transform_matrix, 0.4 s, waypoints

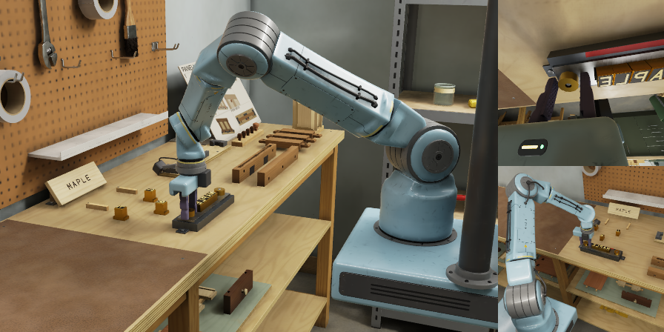R 560 16 40, -1 -1 -100, 4 -100 1, 35. Base. Camera -49 1279 551, 33 -90 -28, -94 -35 1
matrix: 0.999 0.044 -0.006 0.560 0.044 -0.999 -0.008 0.016 -0.007 0.008 -1.000 0.040; gripper: 0.035
base: 0.000 0.000 0.000

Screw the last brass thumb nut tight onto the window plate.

matrix: 0.576 0.817 -0.004 0.574 0.817 -0.576 -0.007 0.022 -0.009 0.001 -1.000 0.039
